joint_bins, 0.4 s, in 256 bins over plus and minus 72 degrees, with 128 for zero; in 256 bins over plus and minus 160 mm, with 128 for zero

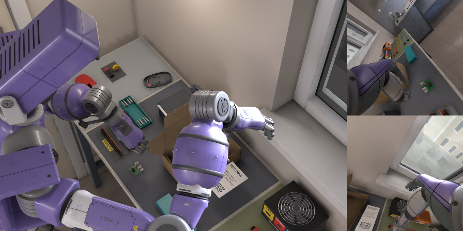R joints 104 46 -60 103 -119 93 -132, 560 -185 1159, 0 0 -100, 100 0 0, 96, tips 15 -12 123, 21 106 124, 4 106 125, -13 107 122. L joints 17 26 -28 139 26 -80 -29, 327 60 883, 26 11 -96, -37 93 0, 12, tips 16 -26 123, 16 -62 123, 6 -44 73, -10 -40 65. Torso joints 471. Base. Camera 183 -792 2200, 18 57 -80, 93 -35 -4

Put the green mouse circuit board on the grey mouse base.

128 128 128 128 128 128 128 255 128 128 128 128 128 128 128 128 128 128 128 128 122 130 121 123 126 141 119 55 128 128 128 128 129 128 128 128 127 128 127 128 128 128 128 128
